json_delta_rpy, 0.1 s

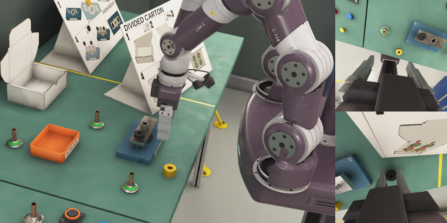R 356 -284 30, -1 0 -100, -29 -96 0, 29. L 342 42 190, 0 1 -100, -2 -100 -1, 92. Base. Camera 276 1213 948, 5 -85 -52, -98 -13 12

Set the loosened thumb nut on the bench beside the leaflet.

{"right": {"position": {"x": -0.3, "y": -0.2, "z": -4.5}, "grip": 0.00}, "left": {"position": {"x": 2.6, "y": -4.9, "z": -3.4}, "rotation": {"roll": 0.0, "pitch": 0.0, "yaw": -8.4}, "grip": 0.56}}
